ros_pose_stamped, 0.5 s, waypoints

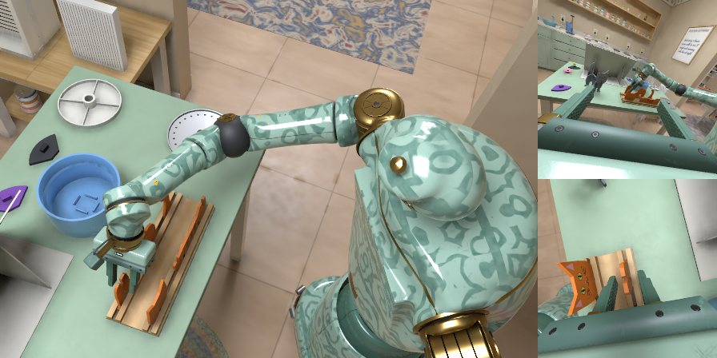R 657 -48 73, 17 33 -93, 89 -46 0, 36. L 335 368 287, 74 -67 -7, -66 -74 13, 110. Base. Camera 515 379 1112, -16 -52 -84, -98 17 9
right_pose: {position: {x: 0.6573, y: -0.0483, z: 0.0726}, orientation: {x: -0.840, y: -0.509, z: -0.162, w: 0.097}}
right_gripper: {position: 0.0358}
left_pose: {position: {x: 0.3347, y: 0.3675, z: 0.2874}, orientation: {x: 0.699, y: -0.217, z: 0.618, w: 0.287}}
left_gripper: {position: 0.1100}
base: {forward: 0.0000, left: 0.0000, turn_left: 0.000}

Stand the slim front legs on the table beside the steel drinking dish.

right_pose: {position: {x: 0.6574, y: -0.0482, z: 0.0732}, orientation: {x: -0.840, y: -0.507, z: -0.163, w: 0.103}}
right_gripper: {position: 0.0060}
left_pose: {position: {x: 0.3345, y: 0.3675, z: 0.2875}, orientation: {x: 0.698, y: -0.217, z: 0.619, w: 0.287}}
base: {forward: -0.0004, left: -0.0002, turn_left: -0.001}
